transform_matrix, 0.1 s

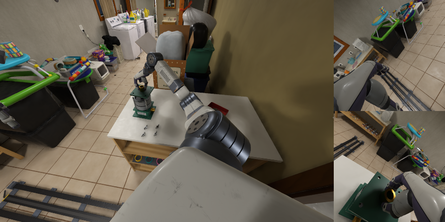R 572 -526 227, 0 0 -100, 96 30 0, 24, tips 15 26 124, 23 66 125, 6 63 125, -10 43 56, -22 42 51. L 626 -6 405, 0 0 -100, -100 0 0, 96, tips 15 12 123, 21 -106 124, 4 -106 125, -13 -107 122, -28 -104 102. Base. Head -58 46. Camera 94 -69 661, 36 -59 -72, -85 -52 0
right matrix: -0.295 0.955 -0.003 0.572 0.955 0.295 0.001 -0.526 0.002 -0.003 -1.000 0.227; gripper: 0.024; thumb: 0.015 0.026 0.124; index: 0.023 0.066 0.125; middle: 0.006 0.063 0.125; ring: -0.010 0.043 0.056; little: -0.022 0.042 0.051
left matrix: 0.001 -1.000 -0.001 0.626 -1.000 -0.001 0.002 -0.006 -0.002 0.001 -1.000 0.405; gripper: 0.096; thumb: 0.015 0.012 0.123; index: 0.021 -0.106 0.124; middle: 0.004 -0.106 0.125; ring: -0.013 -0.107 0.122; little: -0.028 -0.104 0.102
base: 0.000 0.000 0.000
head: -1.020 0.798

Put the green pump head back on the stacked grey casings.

right matrix: -0.317 0.948 0.001 0.581 0.948 0.317 -0.006 -0.520 -0.006 -0.001 -1.000 0.218; gripper: 0.009; thumb: 0.017 0.051 0.116; index: 0.022 0.052 0.120; middle: 0.006 0.053 0.121; ring: -0.010 0.044 0.055; little: -0.021 0.041 0.052
left matrix: 0.001 -1.000 -0.001 0.625 -1.000 -0.001 0.000 -0.005 0.000 0.001 -1.000 0.405
